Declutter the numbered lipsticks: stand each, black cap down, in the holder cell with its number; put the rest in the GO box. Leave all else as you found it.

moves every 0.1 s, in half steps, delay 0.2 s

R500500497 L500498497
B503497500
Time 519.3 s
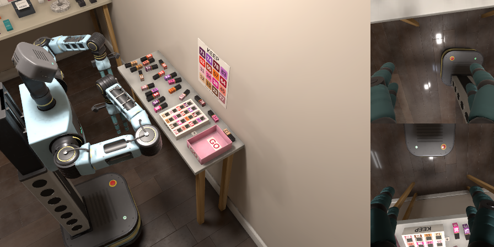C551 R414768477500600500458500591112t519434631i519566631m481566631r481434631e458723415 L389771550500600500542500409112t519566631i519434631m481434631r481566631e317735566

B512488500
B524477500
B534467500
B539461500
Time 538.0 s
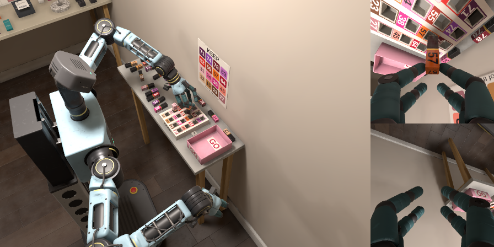C551 R516757371528588538420500560027t519478631i519521631m481521631r481479631e434723316 L496770502549583473546501589018t519517631i519483631m481484631r481516631e404702550

L499498487496562495500e527518492
L499498492498540496500e520508492
hold
hold
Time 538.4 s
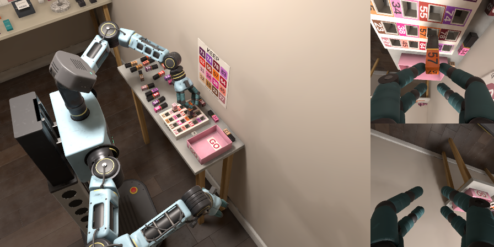C551 R516757371528588538420500560027t519478631i519521631m481521631r481479631e433723316 L497770500534581453580501560018t519517631i519483631m481484631r481516631e407706550

hold
hold
L494506505499498502500
L493514507
L493526507e503504500
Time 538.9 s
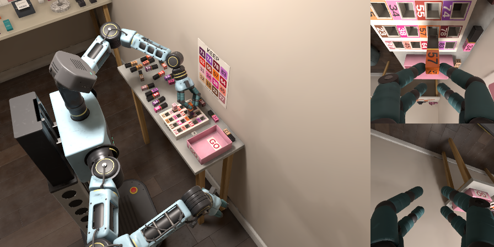C551 R515757371528588538420500560027t519478631i519521631m481521631r481479631e433724316 L497770499531581450585500553018t519517631i519483631m481484631r481516631e408706549

L496534502e508500496
L498538499e516498491
L501540496e517498490
L500540497e518498488
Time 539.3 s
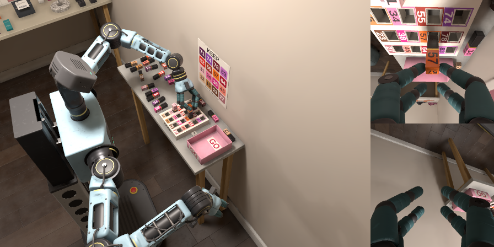C551 R515757371528588538420500560027t519478631i519521631m481521631r481479631e434724316 L496773500531581449585501553018t519517631i519483631m481484631r481516631e409707549

L500536497e518498488
L500524500
hold
hold
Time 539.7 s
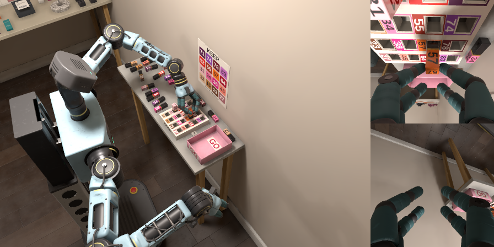C551 R516757371528588538420500560027t519478631i519521631m481521631r481479631e433724316 L496781499531581449585501553018t519517631i519483631m481484631r481516631e411707547

hold
Li500501500
Lt500499500
Lt500501500i500499500m500499500r500501500
Lt500504500i500497500m500496500r500504500
Lt500504500i500496500
